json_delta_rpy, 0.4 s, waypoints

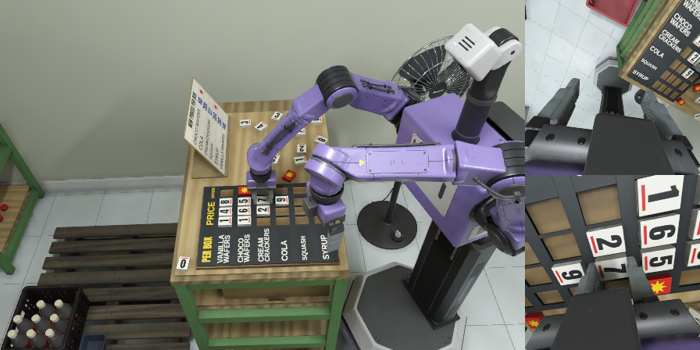R 511 -303 49, 0 0 -100, 94 -34 0, 43. L 500 100 404, 0 0 -100, 0 -100 0, 94. Base. Camera 801 624 1262, -20 -63 -75, -93 35 -5

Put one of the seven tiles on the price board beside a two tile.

{"right": {"position": {"x": -0.3, "y": 0.0, "z": -3.5}, "grip": 0.35}, "left": {"position": {"x": -0.2, "y": 0.1, "z": 0.0}}}
